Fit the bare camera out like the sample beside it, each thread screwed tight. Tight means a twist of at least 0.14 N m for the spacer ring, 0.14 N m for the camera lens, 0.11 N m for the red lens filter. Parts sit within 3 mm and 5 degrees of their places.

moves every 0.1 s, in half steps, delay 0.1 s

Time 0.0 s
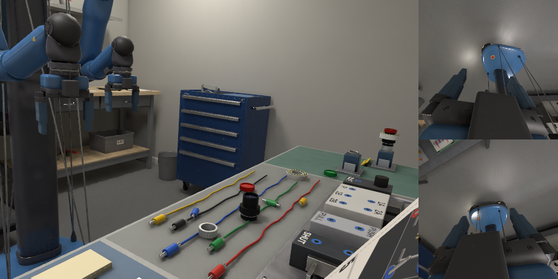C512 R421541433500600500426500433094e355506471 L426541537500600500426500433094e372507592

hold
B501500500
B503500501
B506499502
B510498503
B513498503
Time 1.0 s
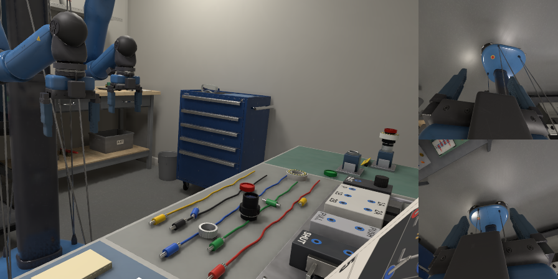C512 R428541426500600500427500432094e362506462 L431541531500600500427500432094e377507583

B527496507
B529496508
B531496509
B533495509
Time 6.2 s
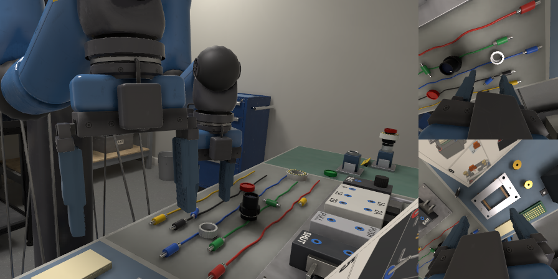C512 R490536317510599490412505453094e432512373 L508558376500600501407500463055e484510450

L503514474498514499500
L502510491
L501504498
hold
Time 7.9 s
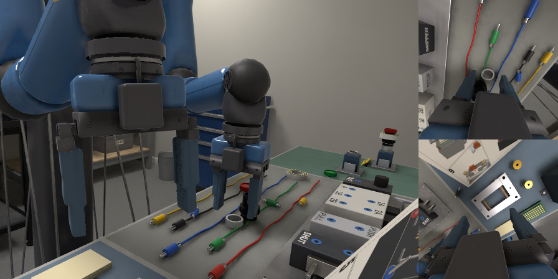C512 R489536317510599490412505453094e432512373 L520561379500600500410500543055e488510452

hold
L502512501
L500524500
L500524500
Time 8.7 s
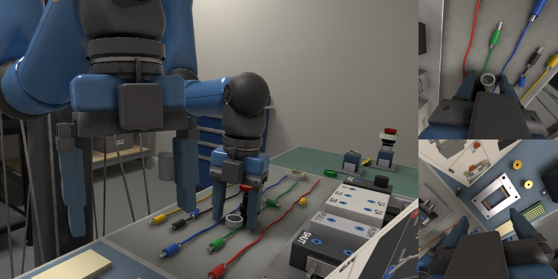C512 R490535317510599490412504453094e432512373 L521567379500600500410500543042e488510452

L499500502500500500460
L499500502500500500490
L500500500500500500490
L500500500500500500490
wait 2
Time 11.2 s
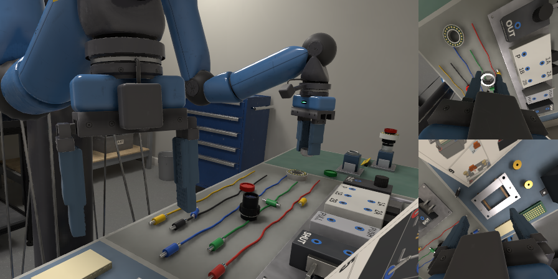C512 R490535317510599490412505453094e432512373 L571542430502600498551497414032e503510466

L584502586502404504500
L584502586502404501500
L584502586502404501500
L586502588500404500500
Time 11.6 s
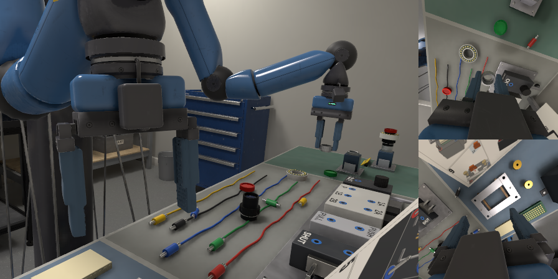C512 R490536317510599490412505453094e432512373 L589543449499600499596501471032e515505469

L586502588501404498500
L584502586501404498500
L584504584501404498500
L579504580501404498500
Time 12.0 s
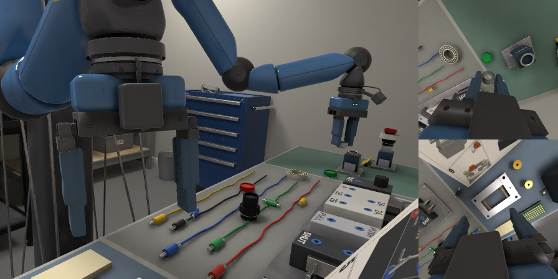C512 R490535317510599490412505453094e432512373 L608544468499600499590501543032e530497475

L567504570501404498500
L556504555501408498500
L538506539501422498500
L522506523501438498500
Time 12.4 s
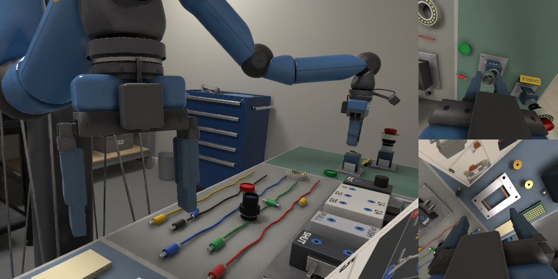C512 R490535317510599490412504453094e432512373 L620545480499600499543501590032e541487481

L511506509501466498500
L504502501500490500500
hold
hold
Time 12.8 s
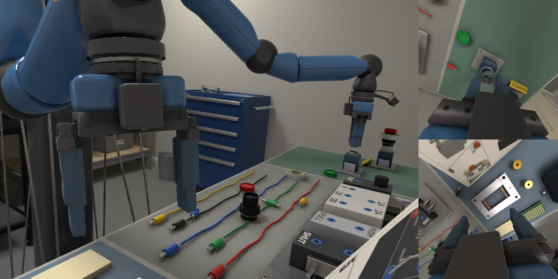C512 R490536317510599490412504453094e432512373 L622546481500600500529501596032e542485481

hold
L498508496501500498500
L498514493
L498514496
L498510499
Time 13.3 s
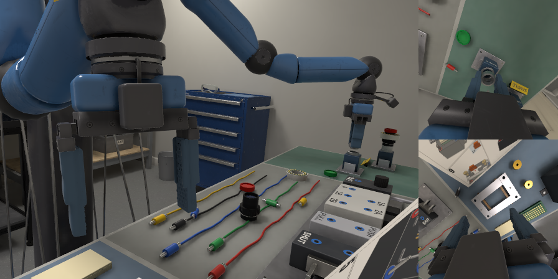C512 R490535317510599490412504453094e432512373 L622548481500600500529500596032e542486481

L500510500
L500510500500508500500
L500506500500548500500
L500504500500592500500
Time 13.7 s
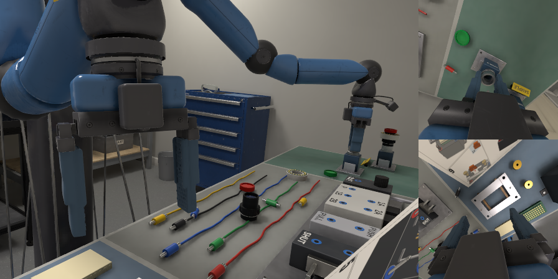C512 R490535317510599490412504453094e432512373 L622550480500600500535500594032e542486481

L500504500500612500500
L500504500500616500500
L500504500500616500500
L500504500500616500500
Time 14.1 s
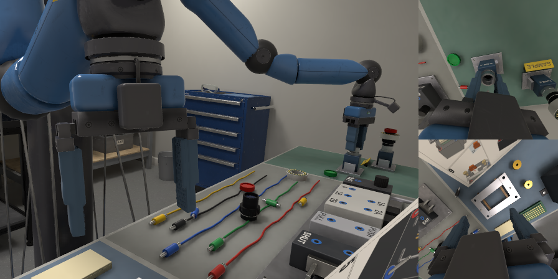C512 R489535317510599490412505453094e432512373 L622550481500600500593500537032e542486481

L500504500500616500500
L500504500500616500500
L500504500502616501500
L500504500502616501500
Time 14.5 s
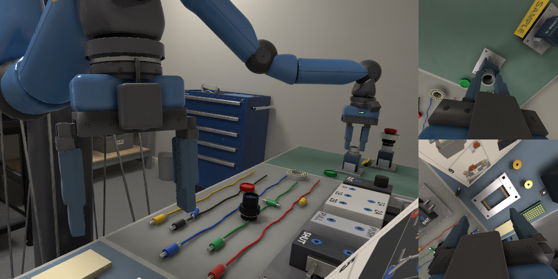C512 R489535317510599490412505453094e432512373 L622550481500600500588500453032e542486481

L500502500500616500500
L500502500500616500500
L500502500500616500500
L500502500500616500500
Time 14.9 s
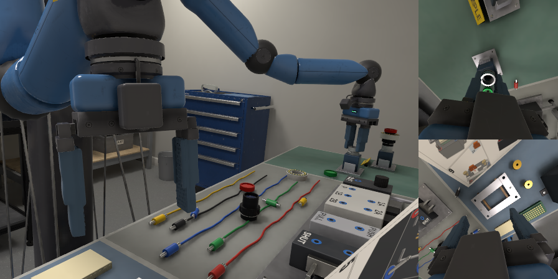C512 R490535317510599490412504453094e432512373 L622550480500600500520500402032e542486481

L500500500502616501500
L501500498502616501500
L501500498500616500500
L500500500500614500500
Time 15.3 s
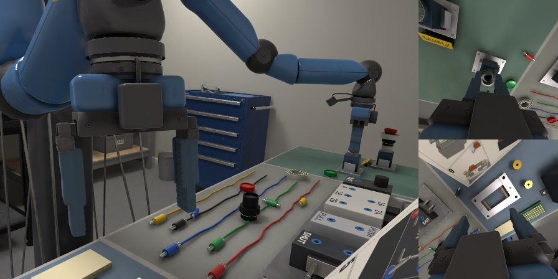C512 R490535317510599490412504453094e432512373 L622550480500600500437500422032e542486481

L500500500500614500500
L500500500500616500500
L500500500500616500500
L500500500500614500500
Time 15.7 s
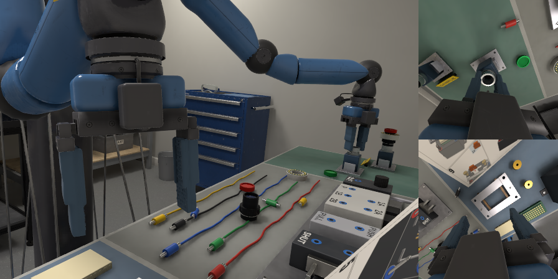C512 R490535317510599490412504453094e432512373 L622550480500600500400500499032e542486481

L500500500500614500500
L500498500500614500500
L500496500500614500500
L500496500500606500500
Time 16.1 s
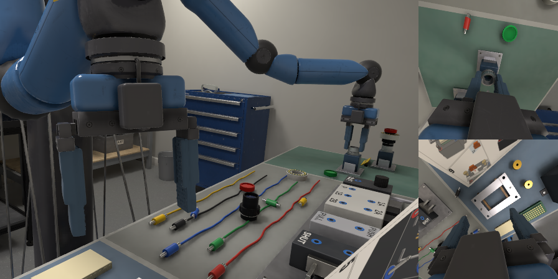C512 R490535317510599490412504453094e432512373 L622550480500600500435500576032e542486481

L500496500500566500500
L500496500500524500500
hold
hold
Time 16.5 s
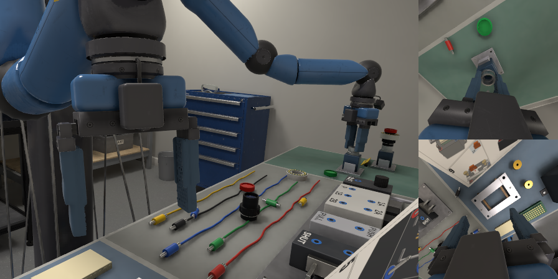C512 R490535317510599490412504453094e432512373 L622550480500600500470500595032e542486481

L500498500500498500510
L500500500500490500500
L500500500500450500500
L500502500500408500500
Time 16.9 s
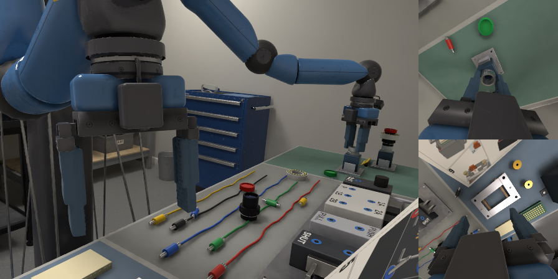C512 R490535317510599490412504453094e432512373 L622550480500600500454500589042e542486481

L500502500500390500500
L500500500500386500500
L500500500500386500500
L497500500500386500500
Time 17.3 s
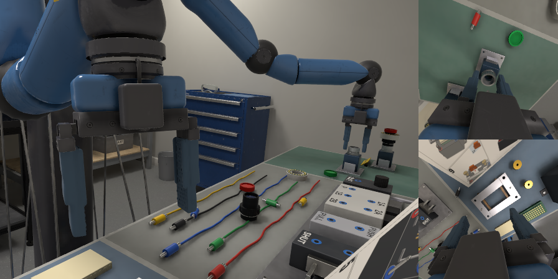C512 R490536317510599490412504453094e432512373 L622551480500600500403500524042e542486481

L497498500500386500500
L500498500500386500500
L500500500500386500500
L500500500500386500500
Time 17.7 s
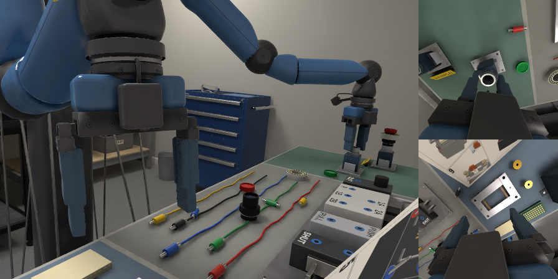C512 R490535317510599490412504453094e432512373 L622551480500600500419500441042e542486480

L500500500500386500500
L500500500500386500500
L500500500500386500500
L500498500498386499500
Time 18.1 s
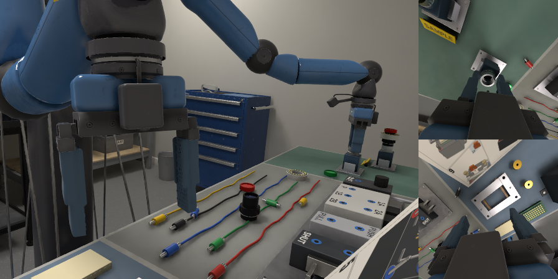C512 R490535317510599490412504453094e432512373 L622551480500600501493500400042e542485480

L499498502498386499500
L499500502500386500500
L500500500500386500500
L500498500500386500500
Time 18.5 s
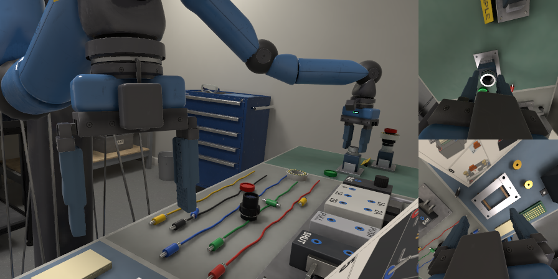C512 R490535317510599490412504453094e432512373 L622551480500600500572500430042e542486481

L498498499500386500500
L500500500500386500500
L500500500500386500500
L500498500500386500500
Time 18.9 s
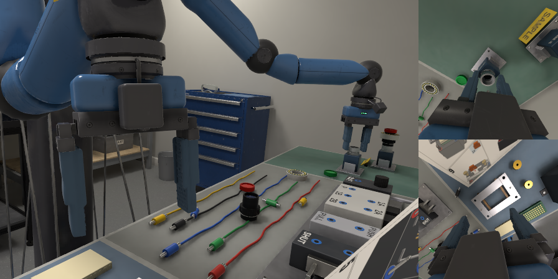C512 R490535317510599490412504453094e432512373 L622551480500600500599500510042e542485481

L500498500501386498500
L500500500501386498500
L498500499498386499500
L499500502498394499460
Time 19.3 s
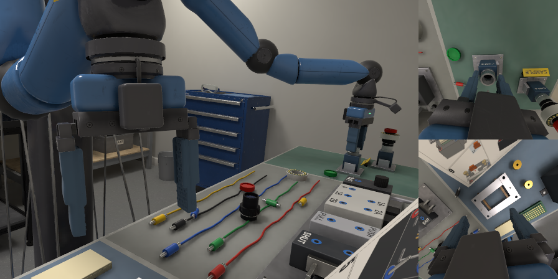C512 R490535317510599490412504453094e432512373 L622551480500600500556500583042e542486480

L499500502500434500460
L500500500500476500460
L500498500500498500500
L500498500500512500500
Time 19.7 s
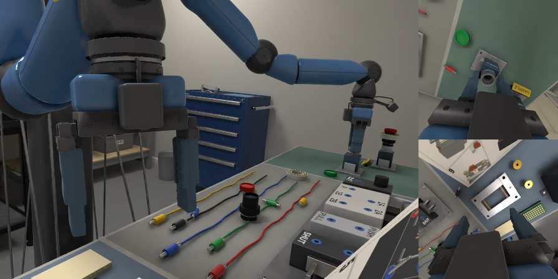C512 R490535317510599490412504453094e432512373 L622551480500600500530500595032e542486481

L500498500500552500490
L500498500500594500490
L500498500500612500490
L500498500500614500500
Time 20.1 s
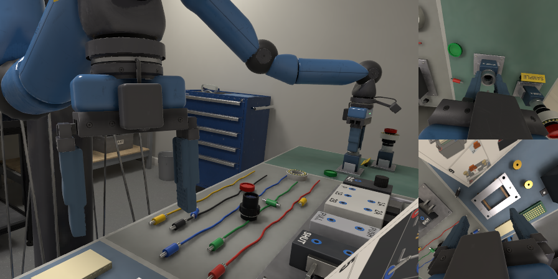C512 R490535317510599490412504453094e432512373 L622551480500600500578500562032e542486481

L500498500500614500500
L500498500500614500500
L500498500500614500500
L500498500500614500500
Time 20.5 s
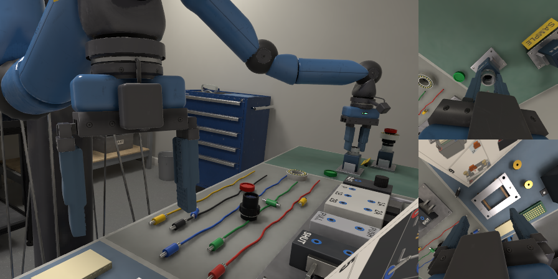C512 R490535317510599490412504453094e432512373 L622551480500600500598500480032e542486481

L502498501500614500500
L502498501500614500500
L502498501500614500500
L502498501500614500500
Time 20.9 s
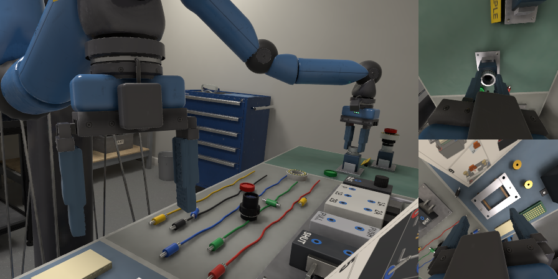C512 R490535317510599490412504453094e432512373 L621551480500600500548500412032e542486481

L502498501500614500500
L502498501500614500500
L503498500500614500500
L501498498500614500500
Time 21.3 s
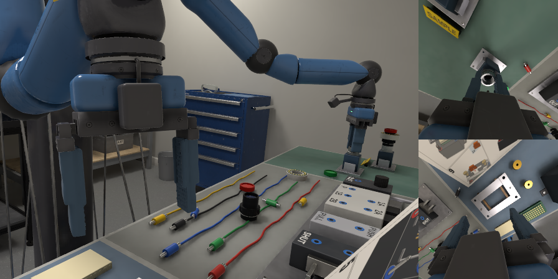C512 R490535317510599490412504453094e432512373 L621551481499600500464500407032e542485481

L501498498500614500500
L501498498500614500500
L501498498498614499500
L501498498498614499500
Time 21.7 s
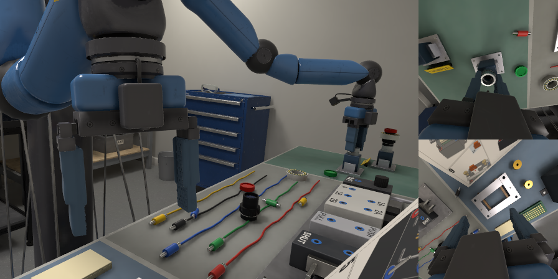C512 R490535317510599490412504452094e432512373 L622551481500600500406500467032e542486481

L500498500500614500500
L500498500500614500500
L501498498500614500500
L501498498500614500500
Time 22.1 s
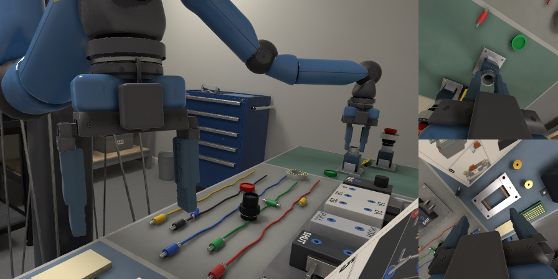C512 R490535317510599490412504453094e432512373 L622551481500600500414500551032e542486481

L500498500500614500500
L500498500500606500500
L500498500500566500500
L500498500500524500500
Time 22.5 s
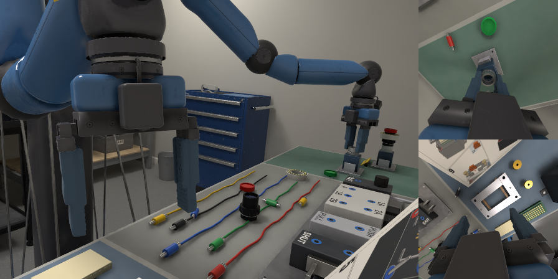C512 R490535317510599490412504453094e432512373 L622551481500600500468500595032e542486481

hold
hold
L500498500500498500510
L500498500500488500500
L500498500500448500500
